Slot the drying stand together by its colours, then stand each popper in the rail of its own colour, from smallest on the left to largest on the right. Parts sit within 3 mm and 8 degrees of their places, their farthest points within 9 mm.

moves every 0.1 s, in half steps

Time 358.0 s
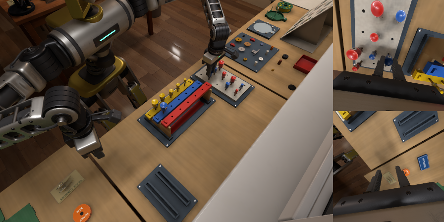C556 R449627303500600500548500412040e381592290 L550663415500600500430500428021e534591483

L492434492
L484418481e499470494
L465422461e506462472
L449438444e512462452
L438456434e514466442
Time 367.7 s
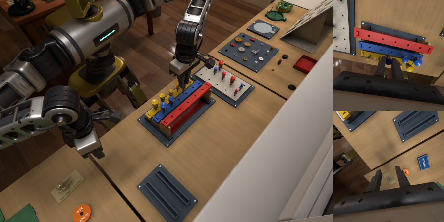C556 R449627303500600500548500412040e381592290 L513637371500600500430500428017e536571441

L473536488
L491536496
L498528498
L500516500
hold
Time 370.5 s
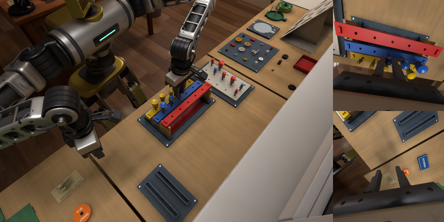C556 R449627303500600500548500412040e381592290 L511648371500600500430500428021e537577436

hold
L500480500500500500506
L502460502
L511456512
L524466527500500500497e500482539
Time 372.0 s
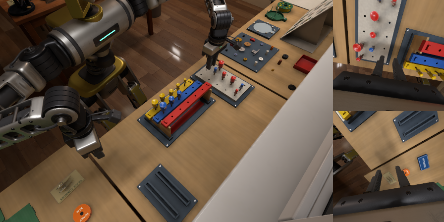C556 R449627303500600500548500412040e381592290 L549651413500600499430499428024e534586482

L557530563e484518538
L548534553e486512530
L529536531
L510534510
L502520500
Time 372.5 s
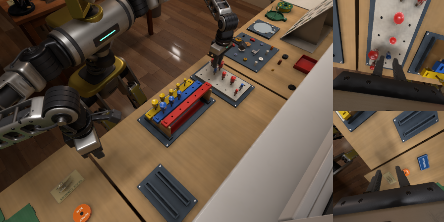C556 R449627303500600500548500412040e381592290 L558660423500600500430499428024e531590488

hold
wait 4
L500500498
hold
hold
hold
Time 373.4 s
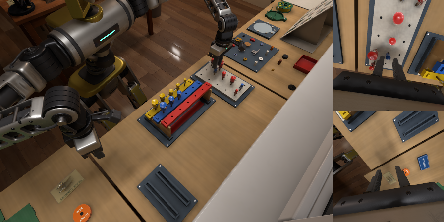C556 R449627303500600500548500412040e381592290 L558660422500600500430500428024e531590488

L500512500
L500524500
L500528502502498500500
L500526502
L500516500500500500500
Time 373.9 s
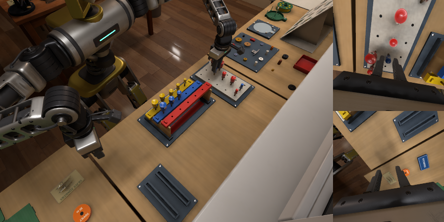C556 R449627303500600500548500412040e381592290 L558665422500600500431500428024e532592487

hold
hold
L500498500500500500485
hold
L500500500
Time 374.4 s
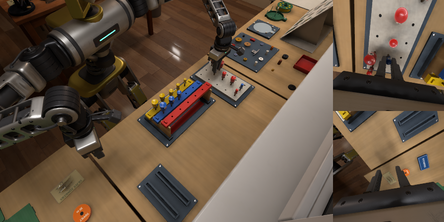C556 R449627303500600500548500412040e381592290 L558666422500600500430500428014e532592487

hold
hold
L500500500500500500494
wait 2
L500482500
L500460498
L492440492
L482428481
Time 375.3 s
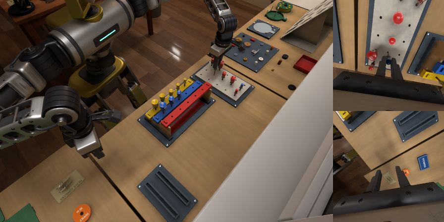C556 R449627303500600500548500412040e381592290 L557658422500600500430500428014e531590488

L465432461e506470480
L448444442e513466464
L438460432e516468453
L435470428e518470443
L435476426e517472435
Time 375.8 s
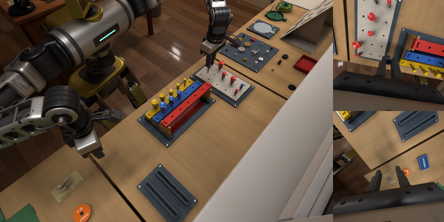C556 R449627303500600500548500412040e381592290 L543644406500600501430501428014e535582477

L435480426e514474432
L435484426e511474426
L435486428
L436490430
L441494435
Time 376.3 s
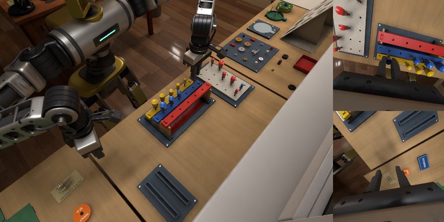C556 R449627303500600500548500412040e381592290 L525640386500600501430501428014e538575456

L459504452
L476518473
L489526488
L497526497
L500516500
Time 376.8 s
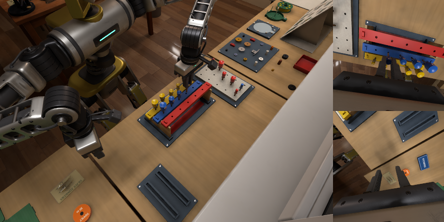C556 R449627303500600500548500412040e381592290 L519644378500600500431500428014e538576447

hold
hold
hold
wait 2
L500500502e498492500
hold
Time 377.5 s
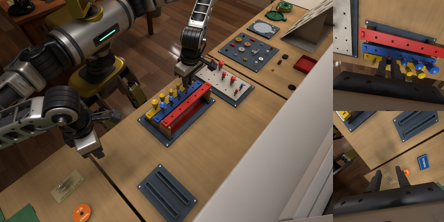C556 R449627303500600500548500412040e381592290 L519645379500600500431500428014e538576447

hold
hold
L500502500
L500504500498500502500
L498506500
L498508500
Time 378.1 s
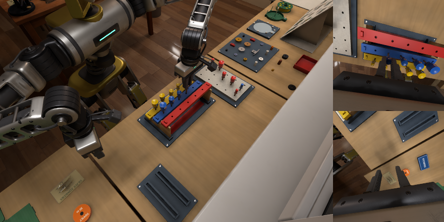C556 R449627303500600500548500412040e381592290 L519645379499600500430499428014e538576447

L500510500
L500512500
L500512500
L500510500
L500508500
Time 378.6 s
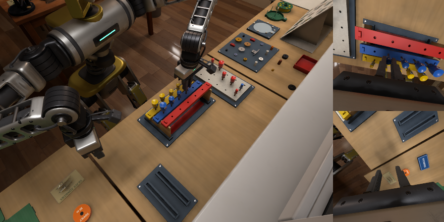C556 R449627303500600500548500412040e381592290 L519648379499600500430499428014e538578447

hold
hold
hold
L500502500500500500510
L500502500500500500504
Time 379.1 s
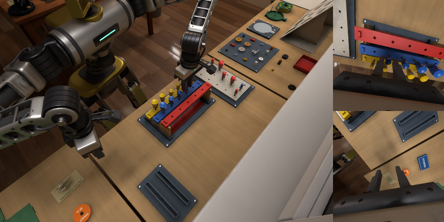C556 R449627303500600500548500412040e381592290 L519649379499600500430499428024e539578447

hold
hold
hold
hold
hold
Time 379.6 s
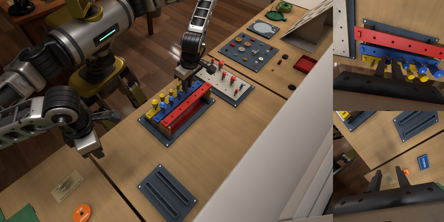C556 R449627303500600500548500412040e381592290 L519649379499600500430499428018e539578447

L502480500500500500506
L504460501
L517458504
L537470508500500500497
L565488519
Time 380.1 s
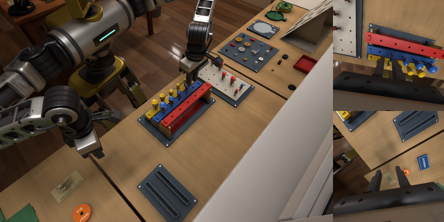C556 R449627303500600500548500412040e381592290 L525641380499600499430499428021e538576450

L589504524
L600516525e503516532
L602522527e503516522
L602522525500500498500e504518518
L600524525
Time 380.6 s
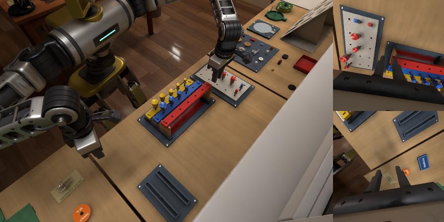C556 R449627303500600500548500412040e381592290 L552646388499600500430499428021e539580458

L598526526
L596528526
L593528525502500498500
L591528521
L580528519
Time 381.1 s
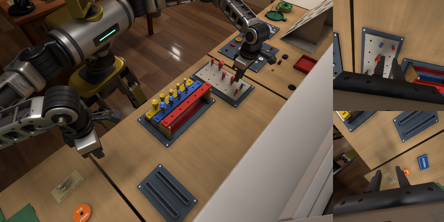C556 R449627303500600500548500412040e381592290 L578653395499600500430500428021e541587456

L565532517
L537534508e502514481
L513534501
L502518498
L500506498
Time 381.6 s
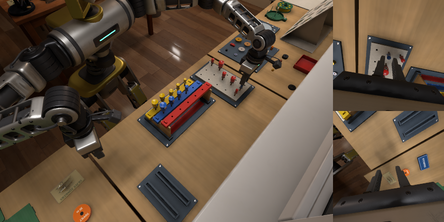C556 R449627303500600500548500412040e381592290 L585661396500600500430500428021e541592452

hold
hold
L498512500
L498524500
L500528500
L502524498
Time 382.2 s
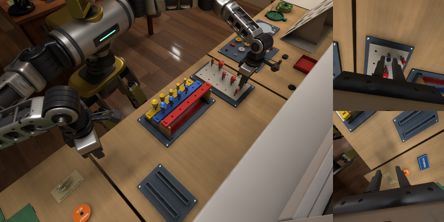C556 R449627303500600500548500412040e381592290 L585665396500600500430500428021e541594452

L500514498
hold
hold
L500500502500500500487
hold
